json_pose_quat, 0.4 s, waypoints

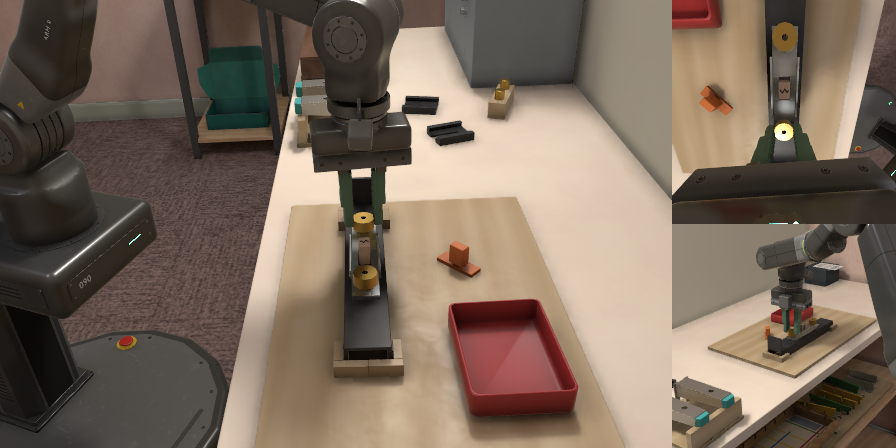R 645 -43 73, 0 0 -100, -89 -45 0, 24. Camera 889 -666 482, -35 77 -53, 92 38 -6
{"arm": {"position": [0.645, -0.043, 0.073], "rotation": [0.002, 0.851, -0.525, 0.002], "gripper": 0.024}}

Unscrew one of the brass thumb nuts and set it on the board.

{"arm": {"position": [0.645, -0.043, 0.074], "rotation": [0.002, 0.994, -0.107, 0.001], "gripper": 0.018}}
